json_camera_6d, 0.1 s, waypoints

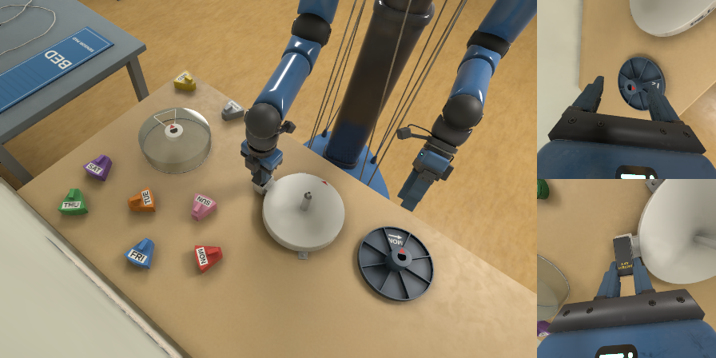R -21 -15 934, -4 48 87, 79 56 -27, 26. L 325 48 819, -42 86 30, 27 -20 94, 76. Base. Camera 1677, 7 -52 -85
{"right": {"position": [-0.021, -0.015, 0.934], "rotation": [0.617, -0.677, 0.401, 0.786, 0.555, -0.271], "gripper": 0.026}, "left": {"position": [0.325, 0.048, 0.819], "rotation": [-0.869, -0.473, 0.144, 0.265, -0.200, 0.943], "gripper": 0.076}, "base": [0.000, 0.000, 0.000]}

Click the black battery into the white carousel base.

{"right": {"position": [-0.014, -0.030, 0.923], "rotation": [0.579, -0.507, 0.638, 0.787, 0.553, -0.275], "gripper": 0.000}, "left": {"position": [0.325, 0.083, 0.831], "rotation": [-0.763, -0.421, 0.491, 0.628, -0.304, 0.716], "gripper": 0.076}, "base": [0.000, 0.000, 0.000]}
